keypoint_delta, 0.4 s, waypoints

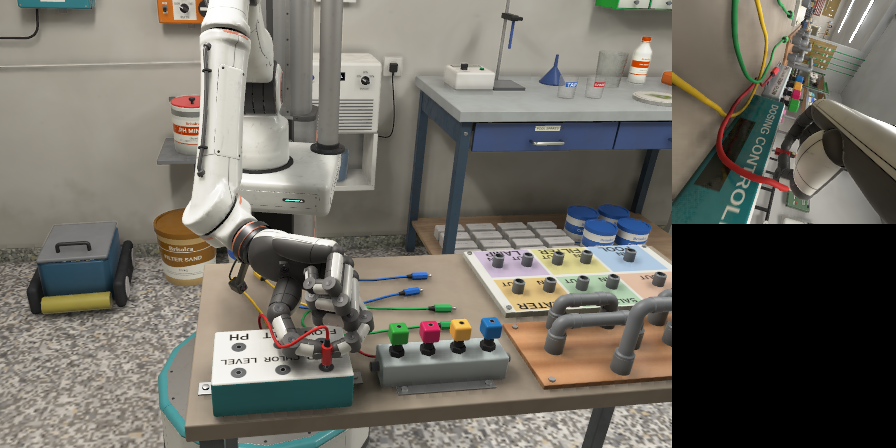R 6 469 585, 16 35 -92, 99 -9 14, 0, tips 23 52 154, 26 78 156, 9 64 89, -14 61 79, -31 59 72. Base. Camera 547, 1 43 90, 100 -3 0

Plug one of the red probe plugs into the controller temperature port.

R499511501501499499501499499t504517491i504484491m500500500r500500500l501500500
